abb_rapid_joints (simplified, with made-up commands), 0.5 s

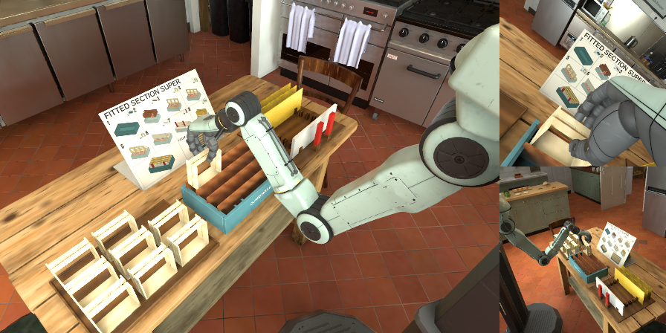R joints -31 22 113 0 -94 0, 581 324 206, 7 4 -100, 85 51 8, 28, tips 19 32 149, 31 79 150, 8 79 150, -13 50 70. Torso joints 617. Base. Camera -170 447 871, 68 -25 -69, -32 -95 2
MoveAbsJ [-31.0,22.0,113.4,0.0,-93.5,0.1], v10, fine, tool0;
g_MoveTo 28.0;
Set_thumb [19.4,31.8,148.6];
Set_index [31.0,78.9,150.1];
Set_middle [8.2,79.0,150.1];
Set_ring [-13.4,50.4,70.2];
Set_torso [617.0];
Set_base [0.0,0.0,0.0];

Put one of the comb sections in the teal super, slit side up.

MoveAbsJ [-31.3,24.2,109.6,-0.6,-95.4,0.5], v40, fine, tool0;
g_MoveTo 13.0;
Set_thumb [18.4,38.8,147.6];
Set_index [30.6,75.5,149.2];
Set_middle [8.0,75.1,149.0];
Set_ring [-13.4,51.4,69.2];
